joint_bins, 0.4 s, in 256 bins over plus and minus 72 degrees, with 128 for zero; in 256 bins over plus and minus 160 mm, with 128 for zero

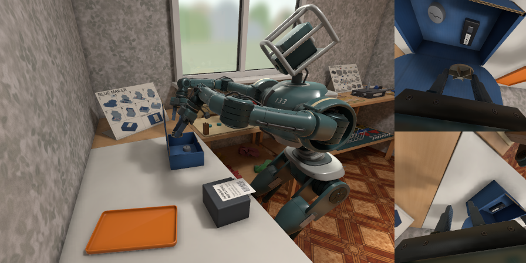R joints 95 69 -87 94 105 -74 -30, 514 -327 115, 27 35 -90, -81 59 -1, 36. L joints 103 2 -93 87 67 -88 88, 525 -65 146, 59 5 -81, -5 100 2, 52. Torso joints 250. Base. Camera 536 751 495, -12 -91 -40, -99 14 -3

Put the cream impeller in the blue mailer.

128 128 128 128 128 128 128 84 119 110 121 108 121 135 130 87 128 128 128 128
